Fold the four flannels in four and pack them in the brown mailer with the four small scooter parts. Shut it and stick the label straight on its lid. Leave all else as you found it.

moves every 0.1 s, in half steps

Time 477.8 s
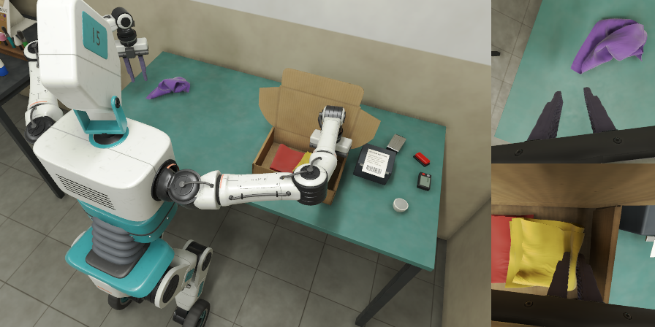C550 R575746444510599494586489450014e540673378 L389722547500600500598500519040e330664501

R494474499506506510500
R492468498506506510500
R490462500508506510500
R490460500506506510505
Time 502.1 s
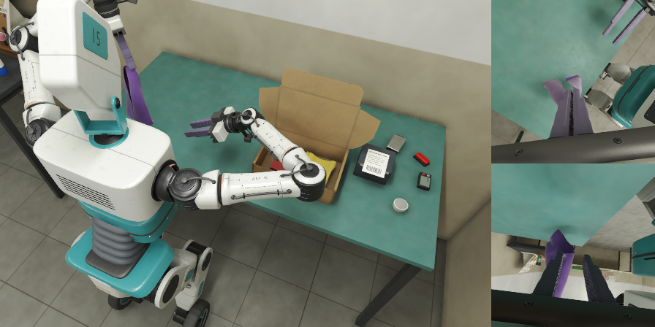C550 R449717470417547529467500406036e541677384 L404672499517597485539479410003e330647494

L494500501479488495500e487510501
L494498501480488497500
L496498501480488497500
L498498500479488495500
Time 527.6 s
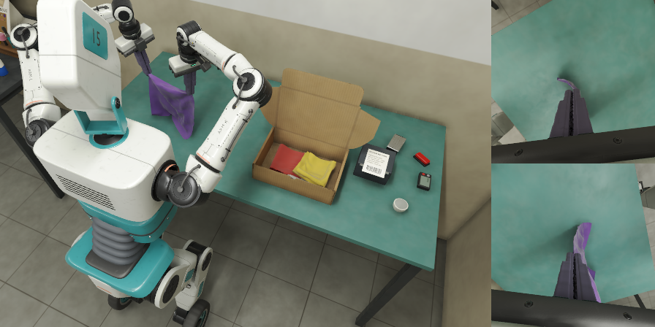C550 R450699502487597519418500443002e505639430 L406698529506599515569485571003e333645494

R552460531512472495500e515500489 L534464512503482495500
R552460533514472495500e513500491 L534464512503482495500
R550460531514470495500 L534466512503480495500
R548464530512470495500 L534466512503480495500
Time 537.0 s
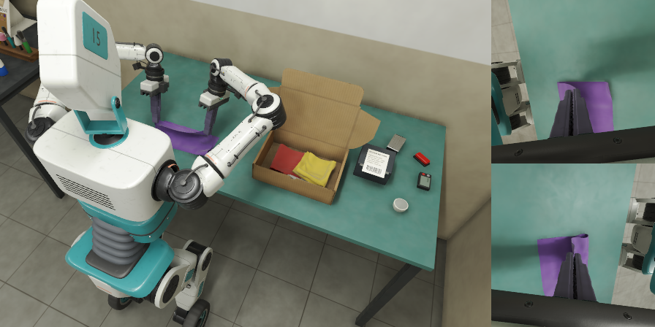C550 R463735483476594476450466420002e516662434 L411738502489594467531535588003e348660503

R510528525488506497500 L508522518489500504500
R509528523488506497500 L506522516489500504500
R506526518488506497500 L506522516491500504500
R505528514490506498500 L507522514493500502500
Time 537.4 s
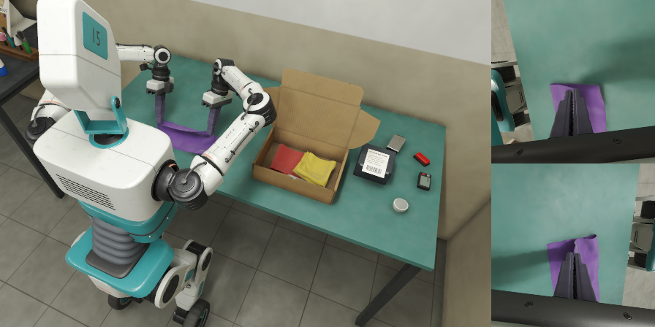C550 R465741488476592468446460426002e509667441 L412743506486590459530543585003e354666505

R505528512492506498500 L504522511493500502500
R504526509492506498500 L502520507493500502500
R501516506 L503512505
R500506502
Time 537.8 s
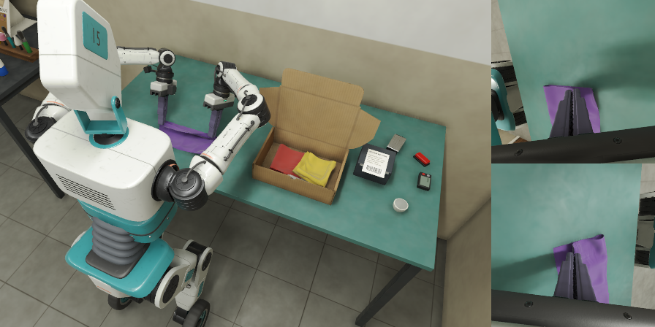C550 R466747490476590464443457430002e506671445 L413747508484588455529547583003e358670506

L500500500
hold
hold
hold
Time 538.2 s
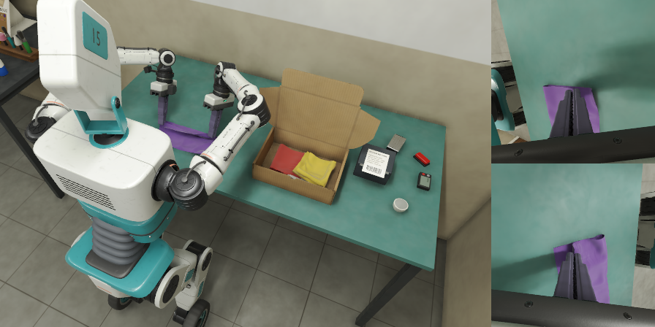C550 R466747490476590464443457430002e506671444 L413747508484588456529547583003e358670506

R500508502503496497500 L501506502507500498500
R501516504508494494500 L501512504511500496500
R501514504508494492500 L501512504512500495500e488486499
R501510504508494492510 L503510505512500495510
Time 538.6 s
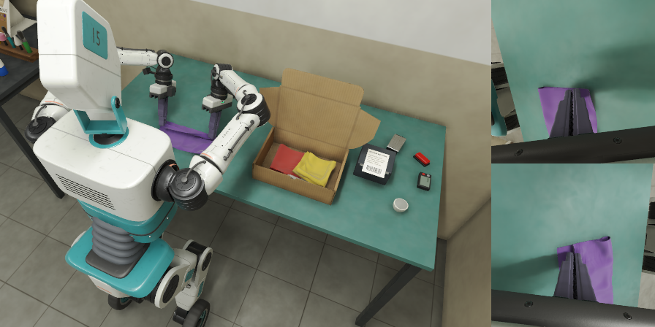C550 R466749491482593468444463426002e506671444 L414749509487592462531540586003e356668506

R500506502505496495500
hold
hold
hold
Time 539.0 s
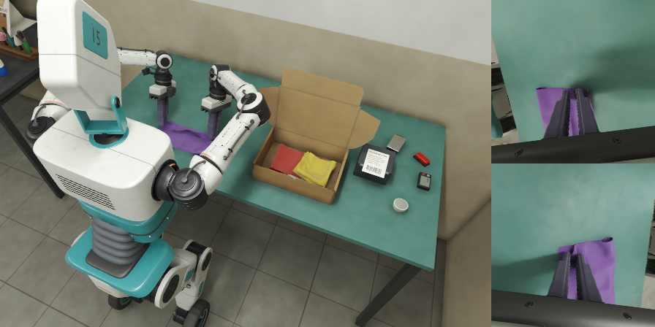C550 R466750491483594469444465425012e506670444 L414750509488593464531538587013e355668505

hold
R500500500502500499504 L500500500502500500507
R499500498507498496500 L499500498509500498500
R497500495512496493504 L496498493515500495507
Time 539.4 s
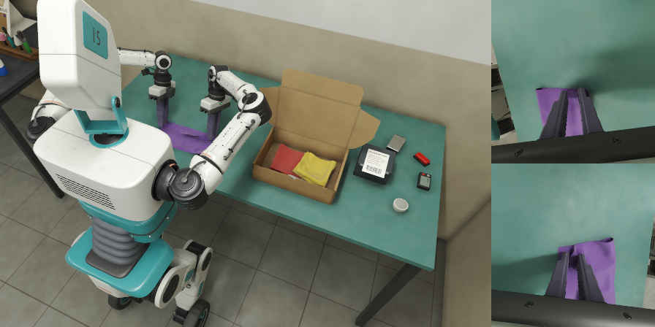C550 R466750491486595472444469423020e507669444 L413750508489594468531534589027e354667505

R496498493516494492500 L495498488518500494500
R496498493519494490500 L495498486518500494500
R497502495521496491500 L498500491520500493500
R497504497521496491500 L499504496525500491500
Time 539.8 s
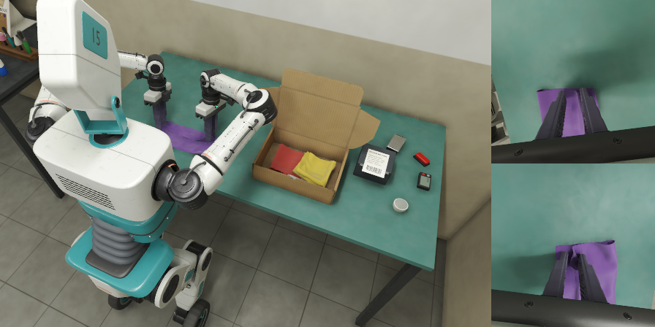C550 R465750489494599486446485417020e510664440 L413750506494598483533518593027e347662504

R499504498523496491500e509470481 L499508498527500490500
R498506500523496489500 L499506498527500490500e476476490
R502504500523498489500 L500504500527500490500
R501504502523498491500 L501504504525500491500
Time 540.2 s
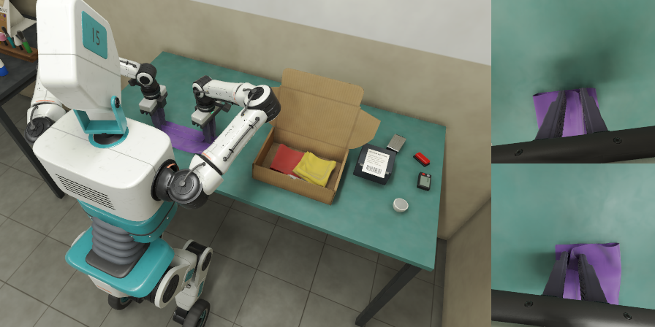C550 R465751489502600504447504415020e512657436 L412751506501600504533496594027e342657502

R503504505515498495500 L502504507514500493500
R502500507504498499500 L504502509505500497500
R505500512500498500500 L506500516
R509500514 L507500522
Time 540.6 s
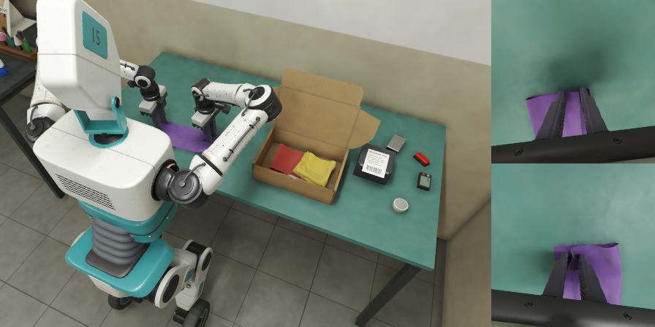C550 R466751491503600509449509415020e512656435 L414751509503600509533491594027e341657502

R510500517500498500500 L510500527
R510500517 L511500529502500500500
R512502519 L511500529e514498501
R512502519502498499500 L511500531
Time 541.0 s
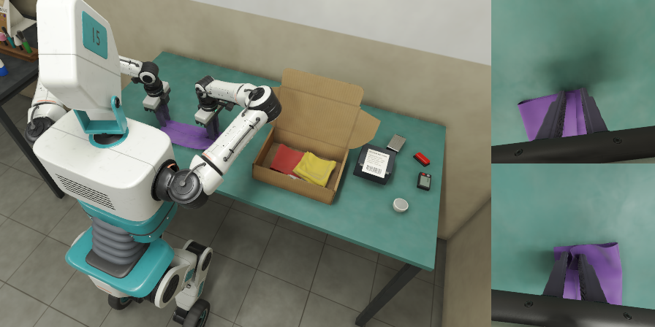C550 R468751495503600509449509414020e512658436 L416751515503600509533490594027e343658502

R510500517 L510500529
R510500517 L507500524
R507500512500498500500 L506500518
R504498507 L505500512502500499497
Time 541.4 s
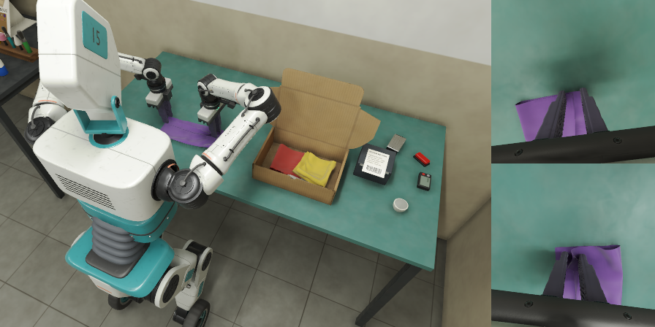C550 R470751498503600509451510414020e512659436 L418751520503600509533490594027e345659503

R500496500498496500500 L501496502500500500508
R495492495496492501500 L499490496496500501505
R492484490493492502500 L496482491493500502500
R491476486493492502500 L495476486493500502500
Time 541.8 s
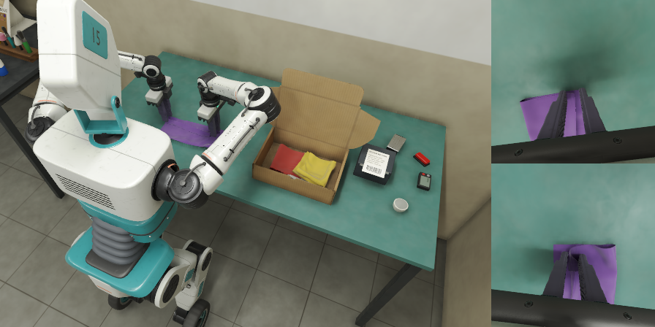C550 R469749497502600506455506411020e512658436 L417748519502600506533493594025e345659503

R488468483493492502500 L494470482493500502500
R482464479493492502500 L493466478493500502505
R481462477494492501500 L492462473493500502500e496478491
R481464475494492501500 L492464473493500502500
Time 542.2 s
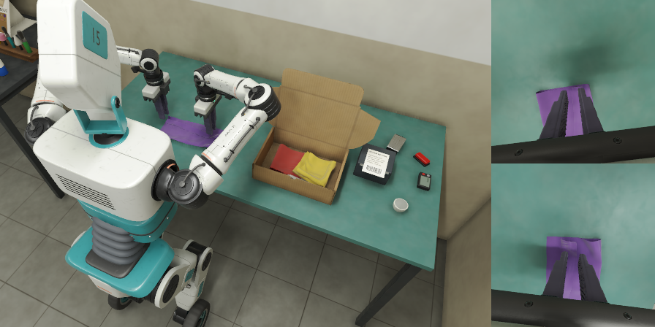C550 R465741492501600502461502408020e512655435 L416741514501600502533498594020e343655501

R488478483 L494478484
hold
R500500500
L500500498
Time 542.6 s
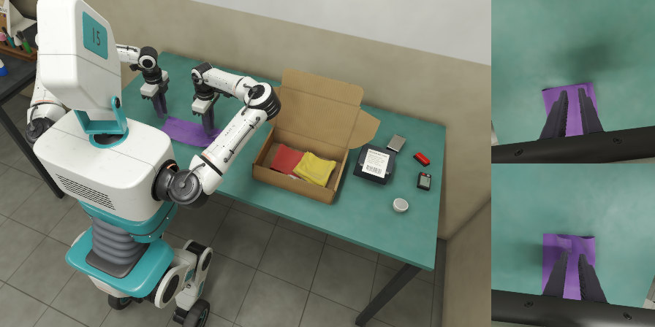C550 R465739491500600500462500408020e511654435 L415739512500600500533500594020e343654501

L500500498
hold
hold
R496514493504498499504 L507514489502500499504
R489528485507496498507 L511528478507500498508
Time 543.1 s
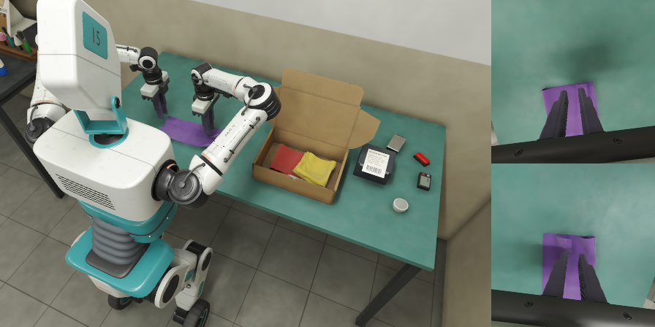C550 R464740490501600501462502407020e512654434 L416740511501600501533499594020e343654501

R488532483509496496500 L514532477511500496500
R491530486511496496510 L510530482511500496504
R494526490511494496500 L507526487509500496500
R497522495509494496500e498494500 L506522493509500496500
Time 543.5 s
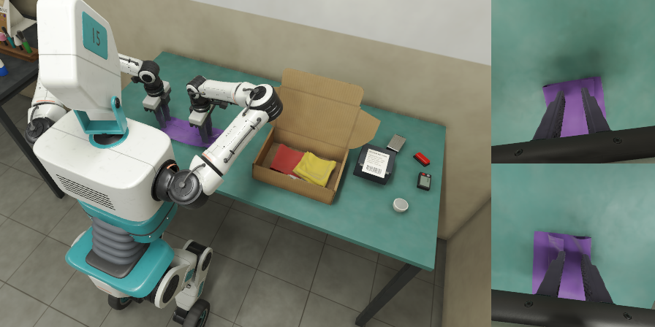C550 R462747487503600509466510407030e513654434 L418747507503600509533491594031e345655501

R499520498 L505520497
R498516500 L500518498
R500516500 L500514500
R500512500 L500512500
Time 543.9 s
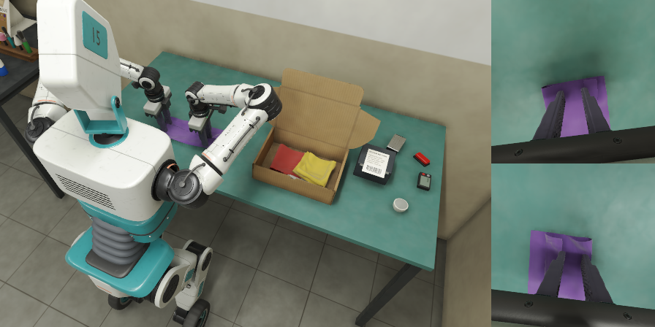C550 R462750487504599511467512406030e512655434 L418750507504599511533488594031e346656502

R500510500 L500510500
R500506500 L500506500
hold
R500502500500500500509 L500504500500500500508
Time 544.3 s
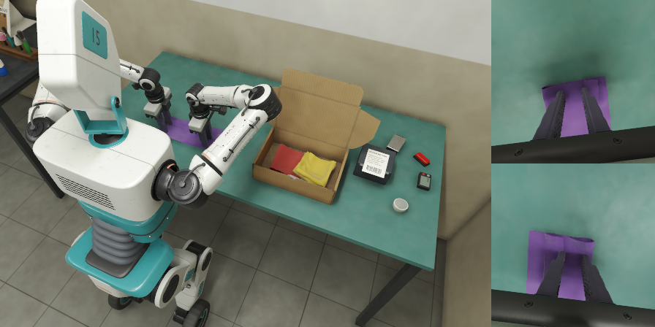C550 R462752487504599511467512406030e512655435 L418751507504599511533488594031e346656502

R501502502 L501504502498500501500
R501502504498500501517 L501504504496500501515
R502502507495500503500 L501504504496500501500
R504504509493500502514 L502504507496500501507
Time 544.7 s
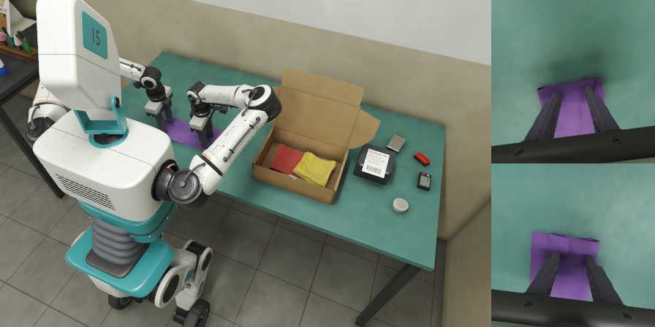C550 R462751488503600509467509406055e512656435 L419751508503600509533491594052e347657502

R505502512 L504504511e506500499
R505502514496500501510 L504504511498500501509
R505502514 L503504513498500501500
R505502514498500500510 L504504511498500500509
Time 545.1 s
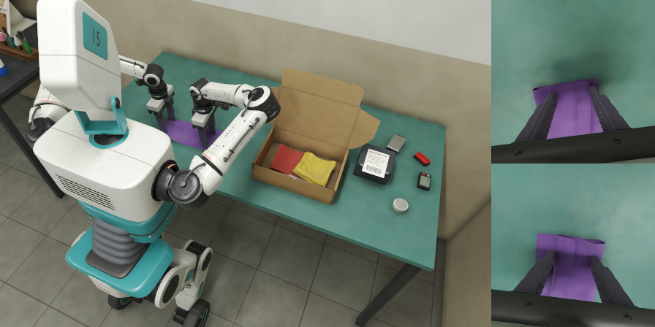C550 R463752491502600506467506406074e511658436 L420752510502600506533494594070e348657503

R505502515500500500500 L505502514500500500500
R505502515500500502510 L503502513500500500508
R506502516 L505504514500500500500
R505502514498500500511 L503504513498500500509
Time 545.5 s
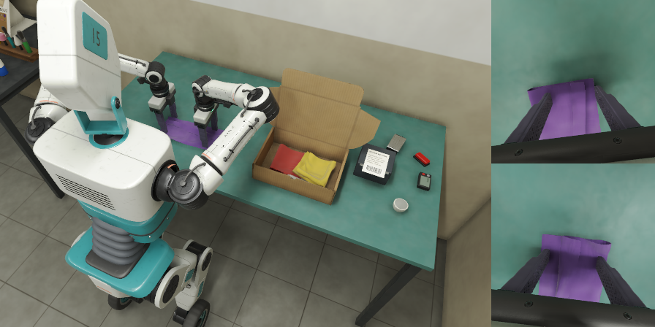C550 R464752494501600504467505406095e511660438 L421752512502600505533495594087e349658503

R505502514 L503502513
R504502511500500500510 L504502511500500500508
R502500509 L504502507500500500500
R502502507500500500500 L501502504
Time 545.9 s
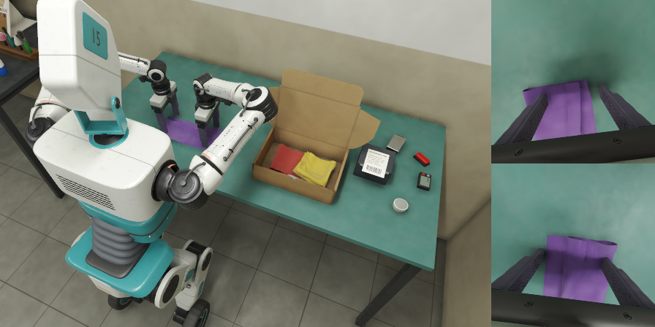C550 R465752496501600503467504406107e510660439 L421752514501600503533496594096e350659503

R501502504 L499502504500500500500
R500500502
R500494500 L502496500
R500488500 L502488500
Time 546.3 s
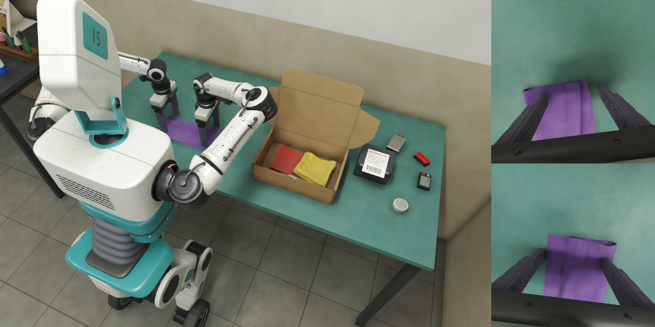C550 R465751496501600503467503406107e510660439 L421751514501600503533497594096e350660503

R500476500 L500476500
R500464500 L500464500
R500454500 L500454500e494478492
R500452500 L500452500e496474491
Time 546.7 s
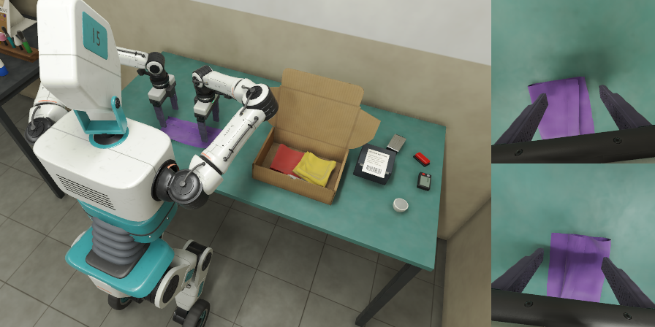C550 R465743496501600503467504406107e510657437 L421743514501600504533496594096e349656502

R500468500 L500468500
hold
hold
hold
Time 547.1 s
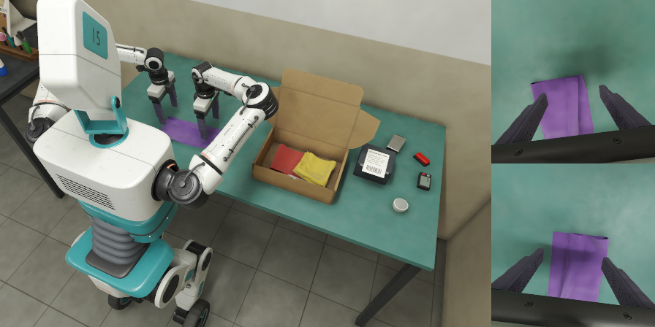C550 R465740496501600503467504406107e510655436 L421740514501600504533496594096e348654501

R499512479500500500470 L503512480500500500476
R498524456500500500460 L503524460500500500460
R499526452502500500460e519494480 L504528456500500500460
R498524458502500500460 L503526464500500500460
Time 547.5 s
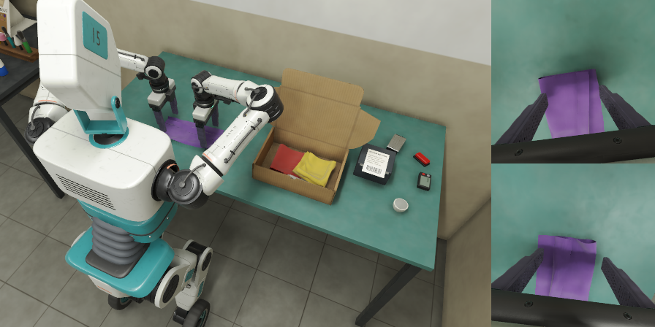C550 R465745488501600504467505406107e513655434 L422745507501600504533496594084e349655502

R499524469 L500524473
R501522480 L502520482500500500460
R500520492500500500500 L502518492500500500466
R499518498500500498460 L500518498
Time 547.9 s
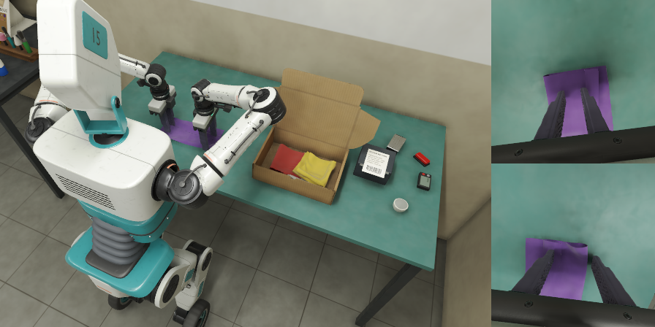C550 R465749484501600505467505406067e515656432 L422749504501600504533496594022e351656502

R500516500500500500460 L500518500
R500514500500500500460 L500516500
R502512500500500500460 L500510500e504498499
R500508500500500500460 L500506500
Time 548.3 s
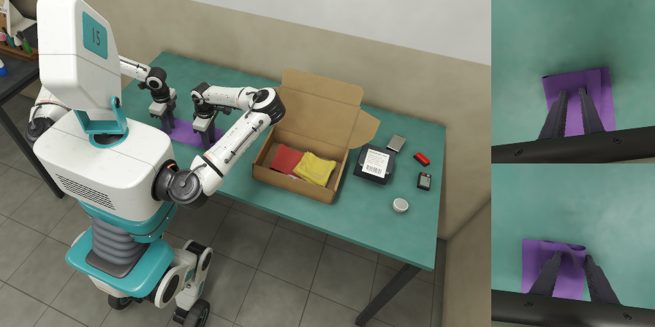C550 R465752484502600505467505406031e515657433 L422752504501600504533496594022e351657503

R500504500500500500490 L500504500
R500502500500500500503 L500502500500500500509
R501502502498500500500 L501502502
R501502504498500501513 L501502504498500500517
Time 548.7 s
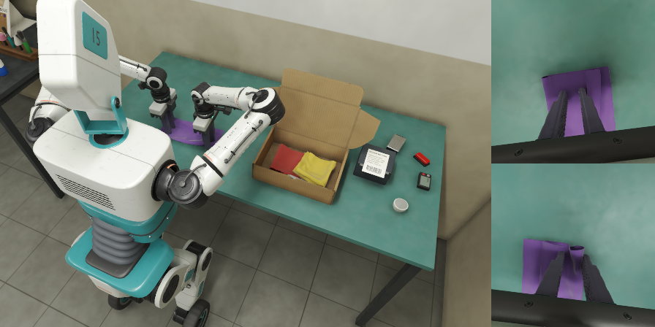C550 R465752484502600504467504406032e515657433 L422752504501600504533496594022e352657503

R502502509498500501500 L502502509
R505502514498500501517 L504502511498500501525
R505502514498500501500 L504502511
R505502514498500501529 L504502511500500500507
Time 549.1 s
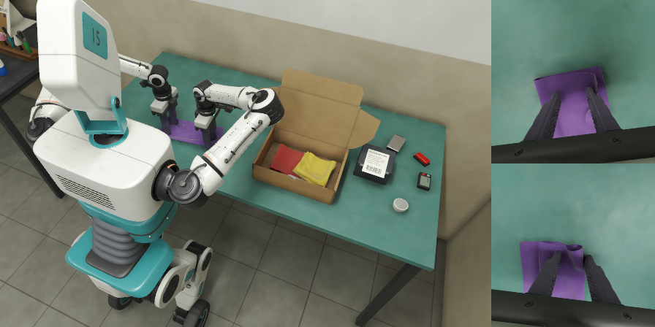C550 R465752487501600502467503406054e514659434 L423752506501600502533498594054e352658503

R505502514 L504502511500500500500
R505502512498500500508 L504502511500500500507
R505502514 L504502511500500500500
R505502514500500500509 L504502511500500500508
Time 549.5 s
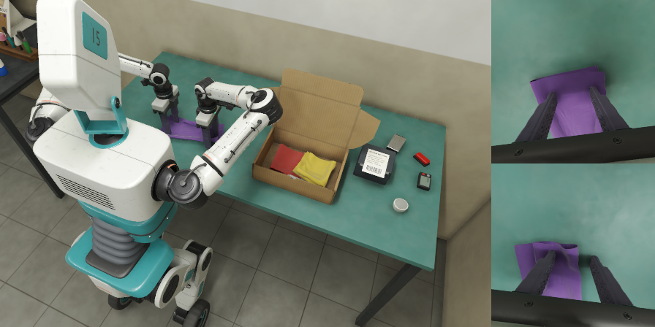C550 R466752489501600502467502406072e513660435 L424752508501600501533498594068e353659503

R505502514 L504502511
R505502514500500500509 L504502511500500500507
R505502514 L504502511
R505502512498500500509 L504502511500500500507
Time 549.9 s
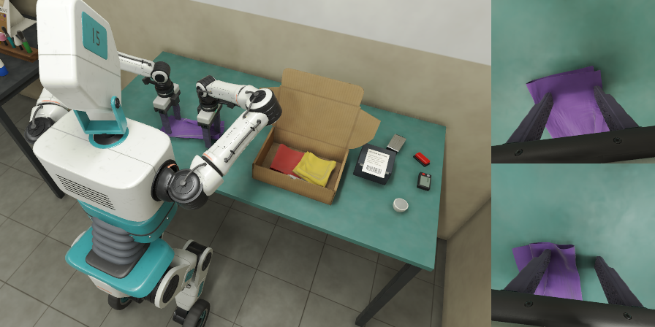C550 R467752492501600502467502406089e513660436 L425752511501600501533499594082e353660504

R505502512 L504502509
R504502511500500500509 L502502507500502500507
R504502507 L502502507
R502502507498500500508 L501502506500500500508
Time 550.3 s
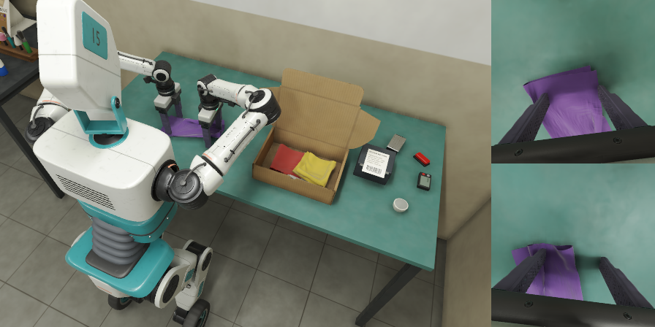C550 R468752494501600502467502406106e512661437 L425752512501600501534499594097e354660504

R503502505 L501502504
R501502504 L500502502
hold
hold
